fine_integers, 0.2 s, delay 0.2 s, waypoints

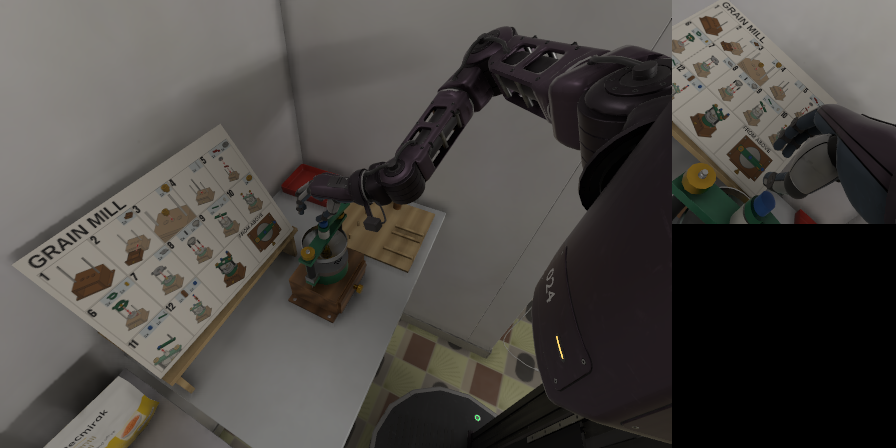R 458 -234 272, 46 1 -89, 89 -4 46, 25, tips 13 21 105, 20 58 105, 6 58 105, -8 33 56, -18 32 50. Base. Camera 262 182 742, 22 -63 -74, -96 -29 -4
45844,-23431,27234,20022,19199,4924,2466,1274,2072,10466,1986,5772,10495,553,5823,10508,-838,3348,5554,-1805,3246,4971,0,0,0

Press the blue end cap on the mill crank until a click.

45861,-23395,27242,20002,19187,4974,2447,1430,2161,10467,1984,5974,10544,549,5843,10517,-852,3334,5473,-1765,3253,4951,7,2,1
